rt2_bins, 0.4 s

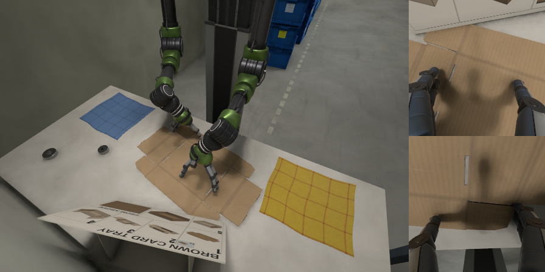R 362 53 17, -16 0 -99, 11 -99 -2, 126, tips 0 -75 145, 12 74 147, -12 74 147. L 547 247 24, 44 15 -89, 14 -99 -9, 126, tips 0 75 145, 12 -74 146, -12 -74 147. Base. Camera 818 469 693, -54 -37 -76, -55 83 -2

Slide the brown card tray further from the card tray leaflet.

0 129 128 127 128 128 128 19 128 128 128 128 129 128 128 128 128 129 129 128 128 128 128 0 128 128 128 128 128 128 128 128 128 128 128 128
